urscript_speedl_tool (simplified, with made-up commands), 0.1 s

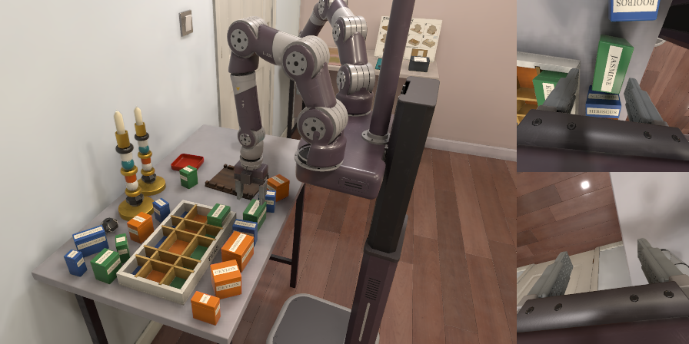R 212 575 1654, 0 100 0, -42 0 -91, 94. L -18 703 975, -1 100 0, 93 1 -37, 67. Base. Camera 813, 0 53 85, 100 -1 0

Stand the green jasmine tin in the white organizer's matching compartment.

right: speedl(in_tool([0.000, 0.000, 0.000, 0.00, 0.00, 0.00]), a=5)
right: rq_move(0)
left: speedl(in_tool([0.018, 0.020, 0.026, 0.00, 0.00, 0.00]), a=5)
left: rq_move(74)
set_base([0.000, 0.000, 0.00])
